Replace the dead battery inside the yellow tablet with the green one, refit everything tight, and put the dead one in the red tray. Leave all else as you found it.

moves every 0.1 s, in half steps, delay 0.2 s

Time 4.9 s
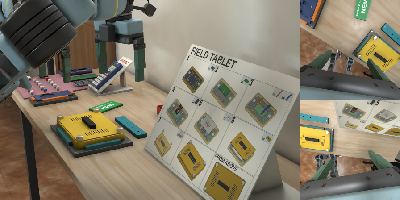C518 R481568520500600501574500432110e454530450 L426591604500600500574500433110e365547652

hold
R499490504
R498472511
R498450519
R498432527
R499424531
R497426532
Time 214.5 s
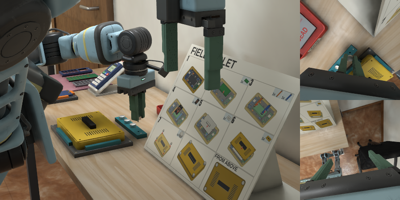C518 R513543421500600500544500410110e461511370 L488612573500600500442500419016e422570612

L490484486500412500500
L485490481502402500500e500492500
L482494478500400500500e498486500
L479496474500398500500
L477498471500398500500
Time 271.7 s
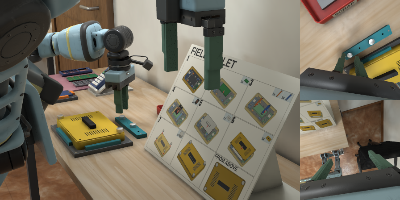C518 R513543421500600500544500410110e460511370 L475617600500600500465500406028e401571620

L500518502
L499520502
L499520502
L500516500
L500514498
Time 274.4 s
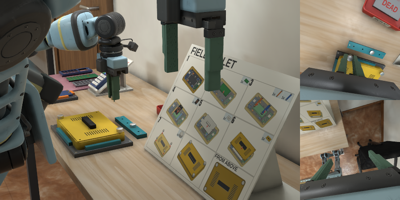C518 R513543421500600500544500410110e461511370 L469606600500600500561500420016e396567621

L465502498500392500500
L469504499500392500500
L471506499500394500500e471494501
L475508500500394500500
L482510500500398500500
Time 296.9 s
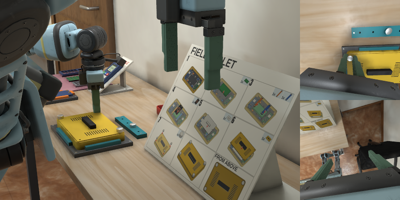C518 R513543421500600500544500410110e460510370 L456616600500600500498500400017e382570622

L500500500500610500500
L500500500498612500500
L500500500498610500500e500496500
L500500500500610500500
L500500500500610500500
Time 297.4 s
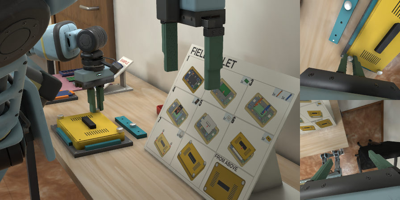C518 R513543421500600500544500410110e460510370 L456616600500600500419500441017e382571622

L500500500500612500500
L500500500500612500500e500496500
L500500500498610500500
L500500500498610500500
L500500500500610500500
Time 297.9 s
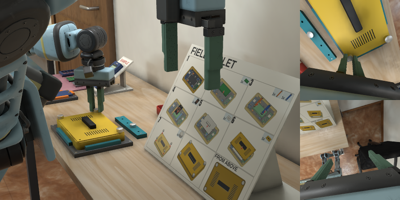C518 R513543421500600500544500410110e460510370 L456616600500600500408500538017e382570622

L500500500500610500500
L500500500500604500500e500496500
L500500500500568500500
hold
hold
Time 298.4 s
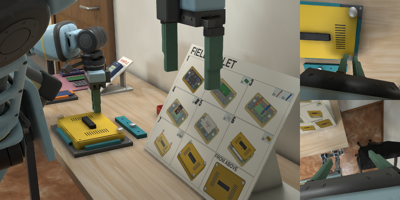C518 R513543421500600500544500410110e460510370 L456616600500600500481500598017e382570622

hold
L500500500500500500511
hold
hold
hold
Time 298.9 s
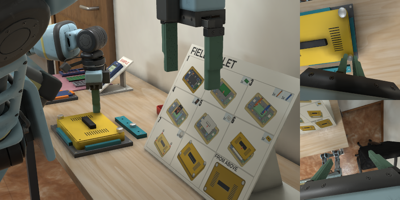C518 R513543421500600500544500410110e460510370 L456616600500600500492500600024e382570622

L500492500500492500500
L501478498500480500500
L511470493500454500500
L523474486500422500500
L534482479500402500500e541494498
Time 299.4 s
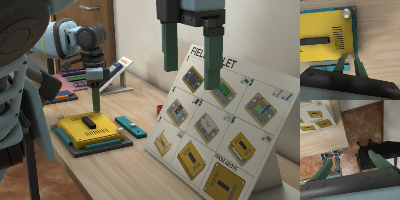C518 R513543421500600500544500410110e460510370 L457613599500600500475500597028e383569622

L543488473500396500500e550492496
L548492470500396500500e560494492
L550496469502396500500e559496490
L548502470502394500500e559498488
L548502468500394500500e556498486
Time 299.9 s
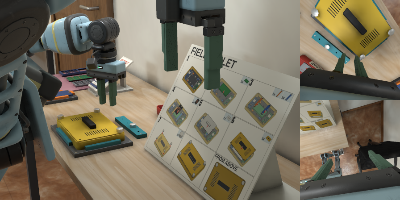C518 R513543421500600500544500410110e460510370 L467609593500600500411500546028e394568621

L548502468500396500500e556498485
L546504470500396500500e554498483
L541512474500396500500e546504485
L536518477501396498500e534506488
L525524484501414498500
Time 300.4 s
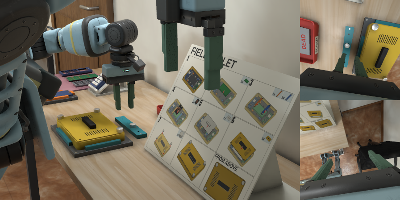C518 R513543421500600500544500410110e460510370 L479610585499600500412499453028e409567617

L513530493500446500500
L501528498500476500500
L500514500500492500500
hold
hold
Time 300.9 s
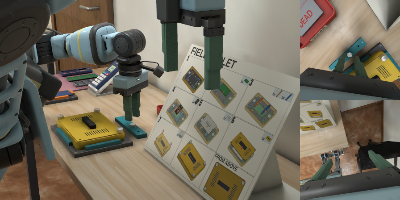C518 R513543421500600500544500410110e460510370 L484617582500600500449500414028e414570615

hold
Re499510504 L500508500e500514502
L500518502
L500522502
L500518500
L498518499
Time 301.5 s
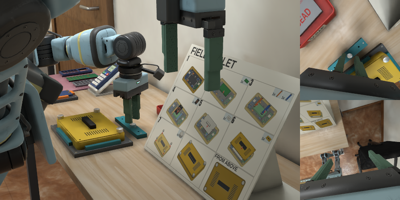C518 R513544421500600500544500410110e460512370 L484619582499600500449500414028e414573615

L500514500
hold
hold
L500500500500500498482
hold
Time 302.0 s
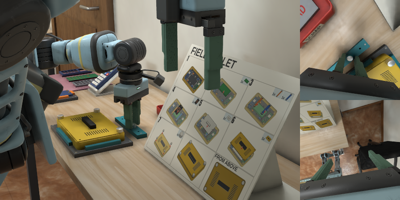C518 R513543421500600500544500410110e460511370 L484623582500600500449500414028e414574615

L500500500500500500500
hold
hold
hold
L500490500
L500476500
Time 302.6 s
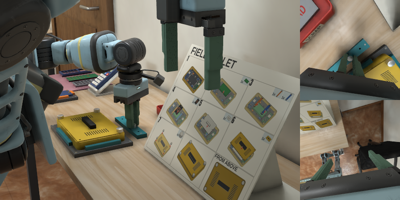C518 R513543421500600500544500410110e460511370 L484623582500600500449500414016e414574615

L500454500
L500438500500498500500
L497440497500488500500
L489454488500472502500e500468500
L475470471500446500500e492458502
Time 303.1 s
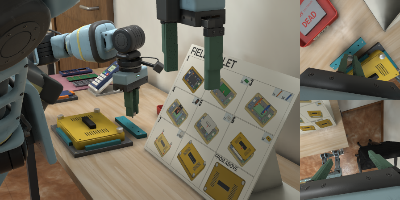C518 R513543421500600500544500410110e460511370 L484612582501600500450500413016e414571615

L461482456500422500500e482450504
L452492446500412500500e479454505
L449496442500412500500e488468501
L449500442500414500500e490484502
L449502442498412500500e494486501
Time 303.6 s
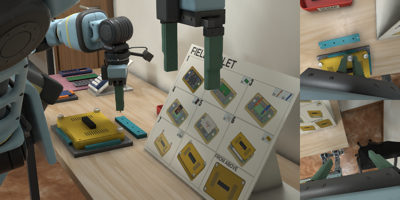C518 R513543421500600500544500410110e460511370 L475606572501600501509501400016e412560616

L449500442498412500500
L449500442498412500500
L449500442500412500500
L452504444500410500500e512480491
L454508447500410500500e511462487
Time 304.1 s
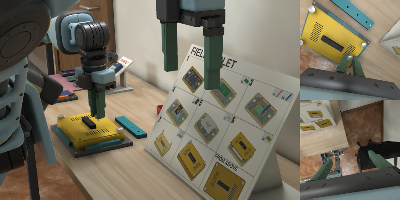C518 R513543421500600500544500410110e460511371 L461606556501600500578500438016e411556616

L464514459498426500500e507460486
L475522475498446500500
L489518488498468500500
L497510497
L500502500
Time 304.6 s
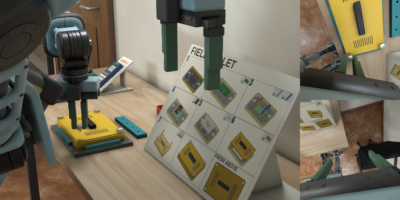C518 R513543421500600500544500410110e460511371 L451610546500600500600500498016e413549613

hold
hold
L500502502
L500504502
L500508500
L500510500
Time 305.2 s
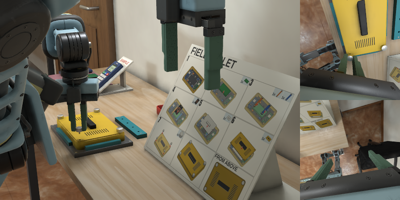C518 R513543421500600500544500410110e460511371 L451611546500600500600500501016e413550613

L500510500
L500510500
L500510500
L500510500
L500510498
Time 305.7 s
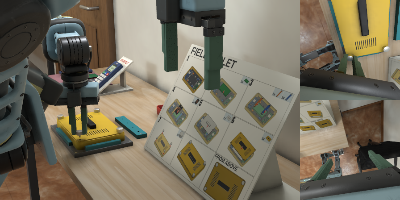C518 R513543421500600500544500410110e460511371 L451613546500600500600500501016e414551613

L500512498
L500512500
L500510500
L500506500
hold
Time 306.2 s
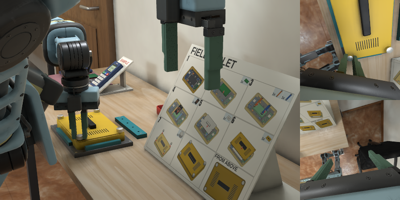C518 R513543421500600500544500410110e460512371 L451616546500600500600500501016e414553613

hold
L500506502500546500500
L500506502500592500500e500510502
L500506502500612500500
L500506502500614500500e500510502
L500506502500614500500
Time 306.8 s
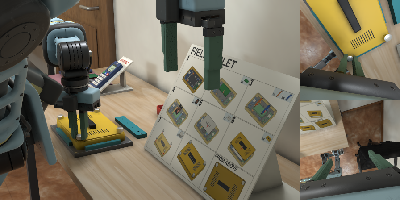C518 R513543421500600500544500410110e460511371 L451616546500600500591500459016e415554614

L500506502500614500500
L500506502500612500500e502508501
L500506500500612500500
L502506500500614500500
L502506500500614500500e502512501
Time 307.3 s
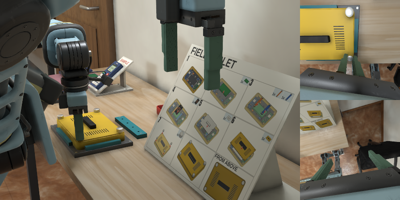C518 R513543421500600500544500410110e460511370 L451616546501600500511500401016e415556614

L502506500500614500500
L500506500500614500500e502510500
L500506500500614500500
L500506500500614500500e502510500
L500506500500614500500
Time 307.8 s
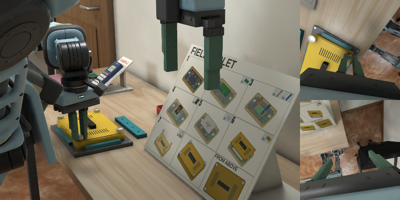C518 R513543421500600500544500410110e460511371 L451616546501600500420500440016e415558614

L500506500500614502500e502506501
L500506500500614502500
L500506500500612500500
L500506500498614500500e500510500
L500506500498614500500
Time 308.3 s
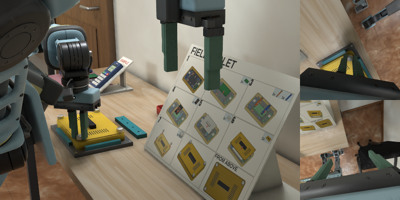C518 R513543421500600500544500410110e460512371 L451616546500600500408500539016e415560614

L500506500500612500500
L500506500500614500500e500508502
L500506500500614500500
L500506500500614500500
L500502500500614500500
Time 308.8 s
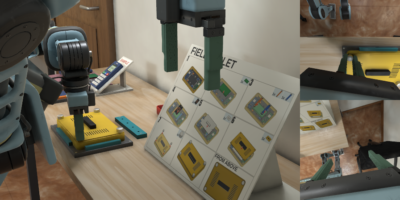C518 R513543421500600500544500410110e460511370 L451616546500600500487500599016e415562614

L500500502500606502510e502502500
L500500502500568502509
L500500500500526500500
hold
L500500500500492500500
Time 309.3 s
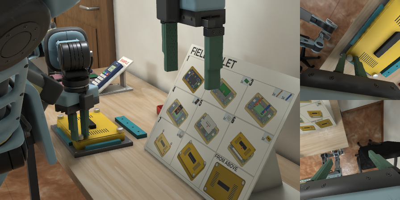C518 R513543421500600500544500410110e460511371 L451616546500600500563500577025e416563614

L500500500500454500500
L500500500500412500500
L500500500500392500500e498492500
L500500500500390500500
L500500500500390500500
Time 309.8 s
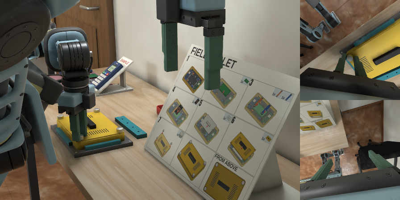C518 R513543421500600500544500410110e460511371 L451616546500600500516500599025e416563614

L500500500500390500500e498486499
L500500500502388500500
L500498500502390500500
L500500498500390500500
L500500500500390500500e500492498
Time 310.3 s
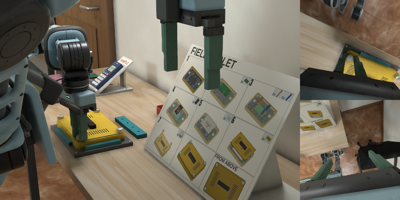C518 R513543421500600500544500410110e460511371 L451616546500600500431500572025e415561614

L500500500500390500500
L500500500500390500500
L500500500500388500500e500492498
L500500500500388500500
L500500500500390500500e498484499
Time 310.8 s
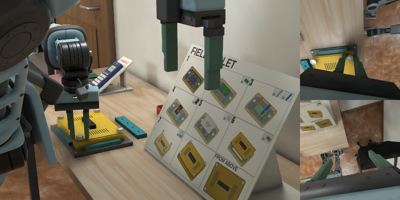C518 R513543421500600500544500410110e460511371 L451616546500600500405500468025e415559614

L500500500500390500500
L500500500500390500500
L500502500500390502500
L500500500500390502500e503490497
L500500500500390500500
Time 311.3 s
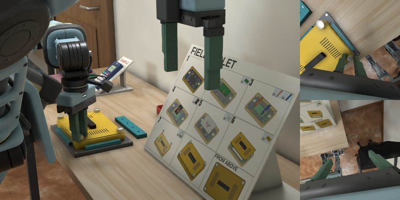C518 R513543421500600500544500410110e460511370 L451616546501600500468500405025e415557614

L500500500502388500500e500486498
L500500500500388500500
L500500500500390500500
L500500500500390500500e498488499
L500500500502390500500
